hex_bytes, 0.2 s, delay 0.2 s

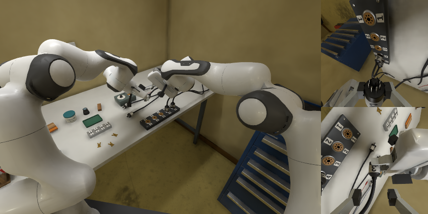R -28 475 779, -69 71 17, -71 -70 3, 45. L -91 533 779, 73 68 -1, -39 42 82, 31. Camera 1528, 0 61 79, 100 0 0

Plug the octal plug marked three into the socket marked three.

8048058D67E880381C6EF7FD7FE7F98007E480FFFF
